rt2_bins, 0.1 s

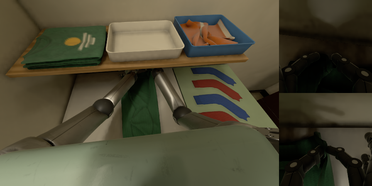R 726 -169 843, 57 -7 -82, 3 -99 10, 0, tips 0 -10 146, 23 78 145, 0 8 147, -23 78 145. L 764 13 780, 61 13 -78, 8 -99 -10, 21, tips 0 20 145, 23 -97 134, 0 -19 146, -23 -99 132. Base. Head -6 59. Camera 123 -8 1457, 51 -6 -86, -11 -99 0

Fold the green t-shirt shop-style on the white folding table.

0 128 128 128 128 128 128 255 128 128 128 128 128 128 128 128 128 128 128 128 128 128 128 127 128 128 210 128 128 128 128 128 128 128 128 128 128 128 128 128 128 128 128 128
